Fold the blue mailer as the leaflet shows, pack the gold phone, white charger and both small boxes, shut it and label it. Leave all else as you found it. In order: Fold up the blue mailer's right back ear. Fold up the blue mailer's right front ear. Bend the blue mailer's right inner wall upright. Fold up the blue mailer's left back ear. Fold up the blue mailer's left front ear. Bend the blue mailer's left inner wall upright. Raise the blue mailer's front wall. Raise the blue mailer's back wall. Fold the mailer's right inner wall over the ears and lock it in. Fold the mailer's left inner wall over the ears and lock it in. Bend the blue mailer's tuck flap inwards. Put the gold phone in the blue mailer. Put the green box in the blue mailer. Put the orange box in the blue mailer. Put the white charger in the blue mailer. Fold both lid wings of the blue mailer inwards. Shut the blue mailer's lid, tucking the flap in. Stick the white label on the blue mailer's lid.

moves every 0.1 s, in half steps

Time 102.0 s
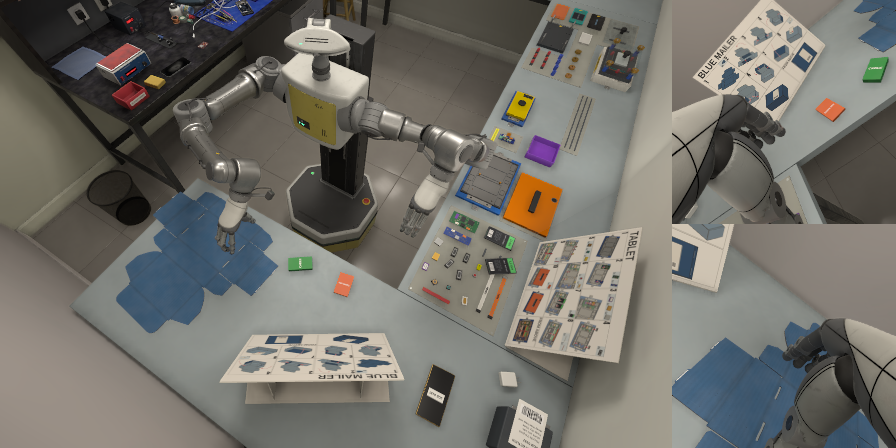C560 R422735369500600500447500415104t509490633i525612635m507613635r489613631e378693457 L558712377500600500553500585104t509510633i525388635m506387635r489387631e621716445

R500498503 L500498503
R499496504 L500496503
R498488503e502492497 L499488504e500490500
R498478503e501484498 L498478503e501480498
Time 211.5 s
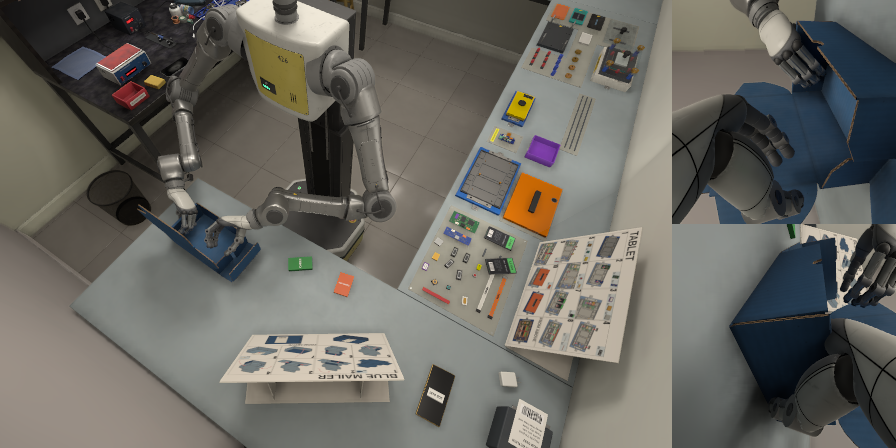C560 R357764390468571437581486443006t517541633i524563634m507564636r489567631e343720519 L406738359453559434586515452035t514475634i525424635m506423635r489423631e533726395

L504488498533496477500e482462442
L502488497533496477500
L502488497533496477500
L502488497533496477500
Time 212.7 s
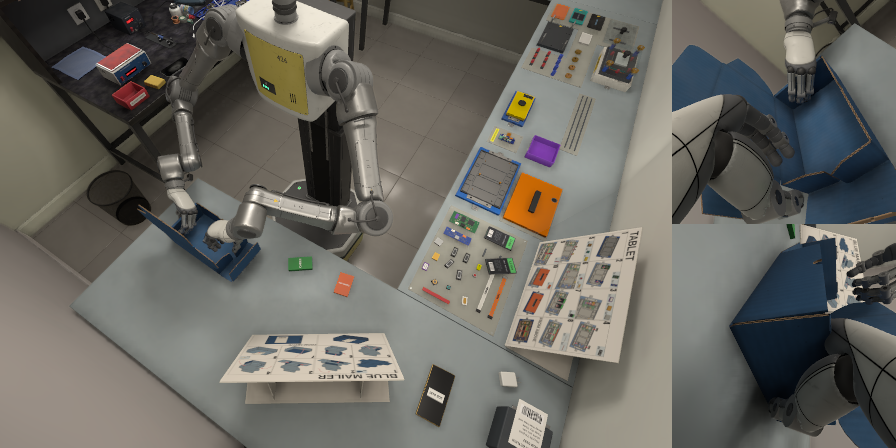C560 R357764390468571437581486443006t517542633i524563634m507564636r489567631e343719520 L414734358487598486593507463035t514475634i525424635m506423635r489423631e526703369

L560510468515514527500
R492534501 L567512466513514533500e583500530
L567514466513514533500e571504533
R490534503 L566518465512514530500e555508533
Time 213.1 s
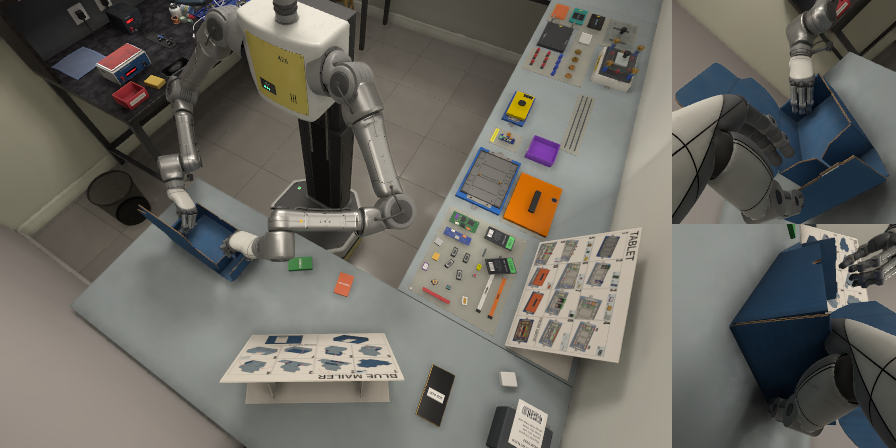C560 R357764390468571438581486443006t517541633i524563634m507564636r489567631e343720520 L426735353466594498585530456035t514475634i525424635m506423635r489423631e542702374

L564524464510512526500
L556530465508508516500
L545534469502504507500
L525526481500502500500
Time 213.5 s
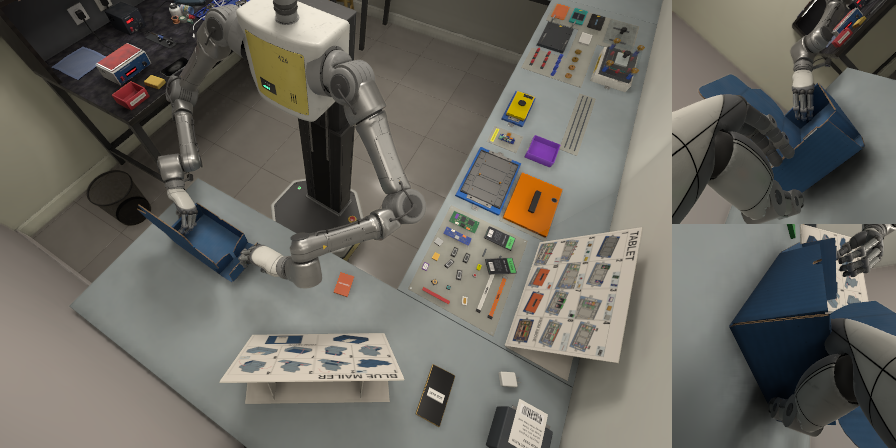C560 R357764390468571438581486443006t517541633i524563634m507564636r489567631e343719520 L438741345453588505577543453035t514475634i525424635m506423635r489423631e548704379

hold
hold
hold
hold
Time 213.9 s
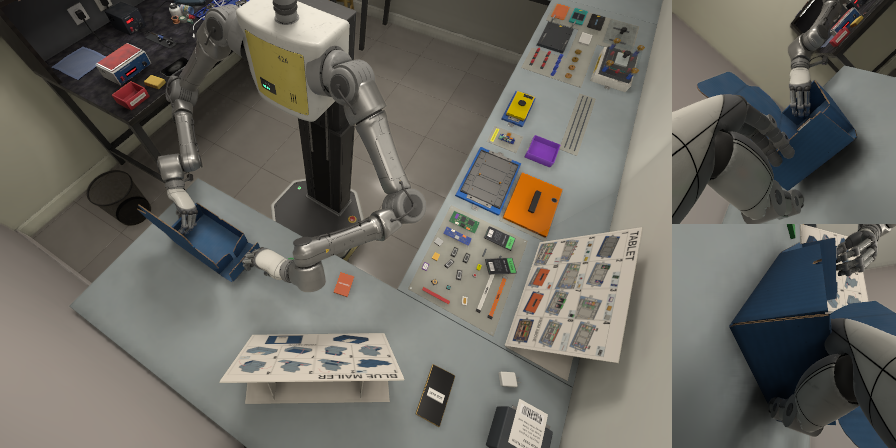C560 R357764390468571437581486443006t517541633i524563634m507564636r489567631e343719520 L439742345454589505577543452035t514475634i525424635m506423635r489423631e548704379

hold
hold
L494498501
hold
L496500502
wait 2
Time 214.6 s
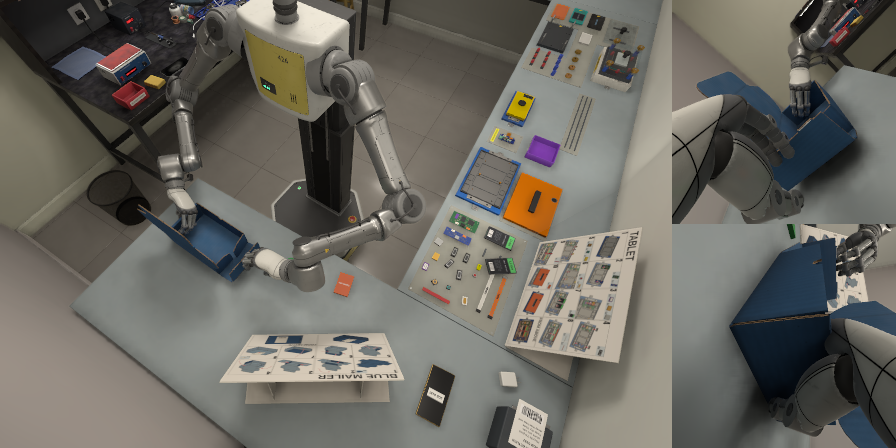C560 R357764390468571437581486443006t517541633i524563634m507564636r489567631e343719520 L439742345454589505577543452035t514475634i525424635m506423635r489423631e548704379

L492522504502498497500
L488544506505498497500
L481552511508498496500
L475542513507498498500
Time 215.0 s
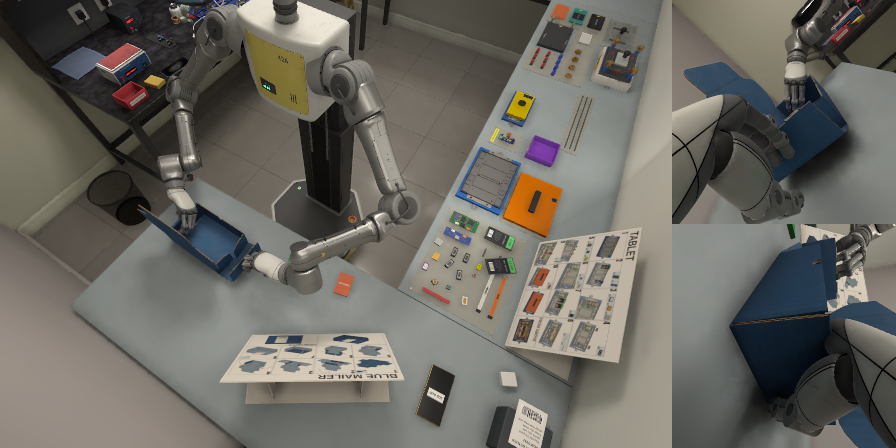C560 R357764390468571438581486443006t517541633i524563634m507564636r489567631e343719520 L437750346455589508578543455035t514475634i525424635m506423635r489423631e546707380

L464522520504498501500
L456502527506498505500
L450490532507500508500
L446486534505500509500
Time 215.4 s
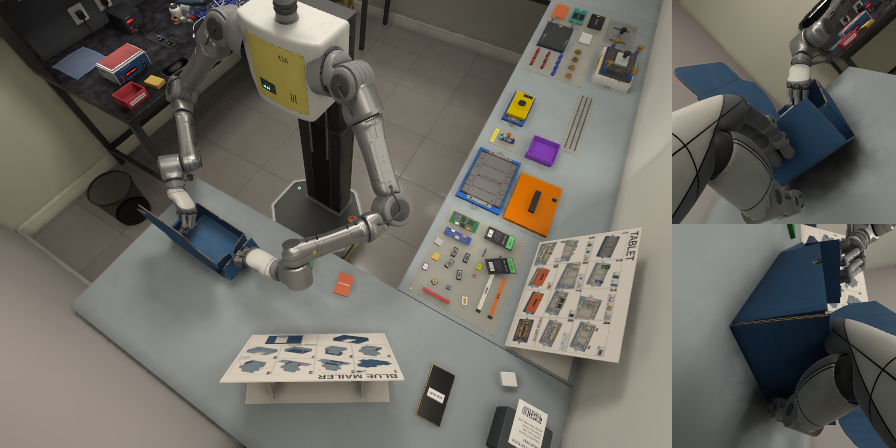C560 R357764390468571437581486443006t517541633i524563634m507564636r489567631e343719520 L428750352452587511577548458035t514475634i525424635m506424635r489423631e541712381

L444486535506500512500e477518507
L446490537508500516500i500499501e474522510
L443494537507500513500
L443498537505500509500
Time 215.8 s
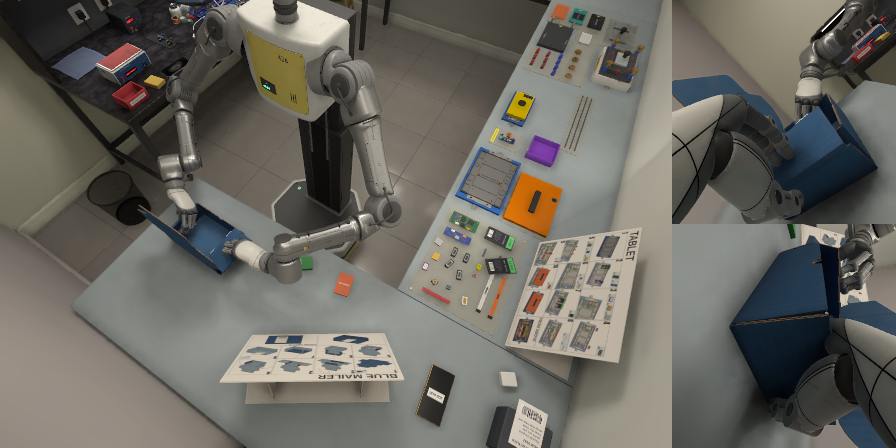C560 R357764390468571438581486443006t517541633i524563634m507564636r489567631e343719520 L417748359444581515572557460035t514475634i525425635m506423635r489423631e536716383

L444502535498500499500i500497500
L449506533492498491500i500498500
L457506525485498483500
L469506517478496480500
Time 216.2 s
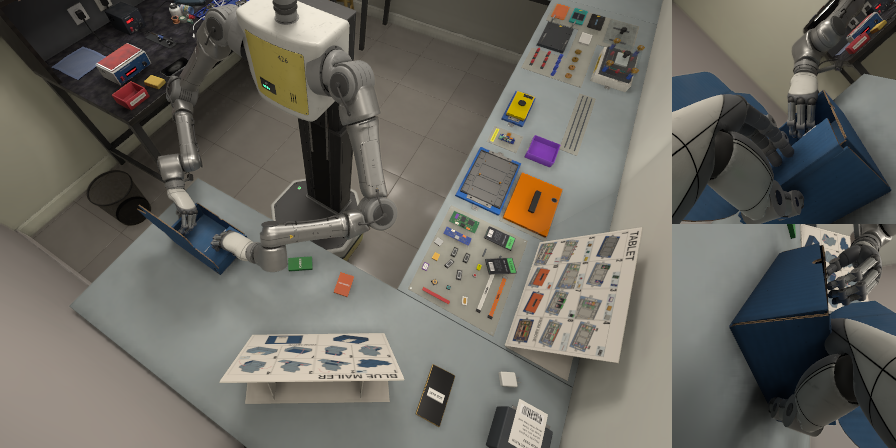C560 R357764390468571438581486443006t517541633i524563634m507564636r489567631e343719520 L408749364449585511575551458037t514476634i525422635m506423635r489423631e530717382

L479508507471494475500
L483508505470494474500t500499500
L486508502468496475500i500501500
L486510502467496477500t500498500
